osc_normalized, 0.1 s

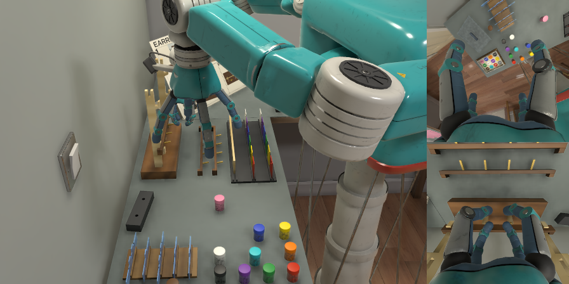R 380 -452 127, 9 -2 -100, 86 50 6, 30, tips 0 -22 123, 21 0 123, 0 22 123, -21 0 123. L 456 120 428, 0 0 -100, 1 -100 0, 126, tips 0 73 123, 73 0 123, 0 -73 123, -73 0 123. Base. Camera 593 751 812, -21 -82 -54, -96 27 -3

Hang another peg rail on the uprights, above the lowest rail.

[-0.079, 0.018, -0.094, -0.005, -0.021, 0.007, 0.53, 0.000, 0.000, 0.000, 0.000, 0.000, 0.000, 0.000, 0.000, 0.000, 0.000, 0.000, 0.000, 0.000, 0.000, 0.000, 0.000, 0.000, 0.000, -1.00, 0.000, 0.000, 0.000, 0.000, 0.000, 0.000, 0.000, 0.000, 0.000, 0.000, 0.000, 0.000, 0.000, 0.000, 0.000]
